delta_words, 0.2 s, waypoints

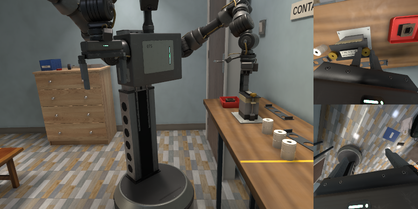R -158 96 630, 0 100 0, -78 0 -63, 110. L 408 207 968, 0 100 0, 42 0 91, 23. Base. Camera 1160, -1 27 96, 100 5 0

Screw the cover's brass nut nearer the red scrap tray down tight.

R right 0 L near 1 tipaway 0 open 10 B500500500
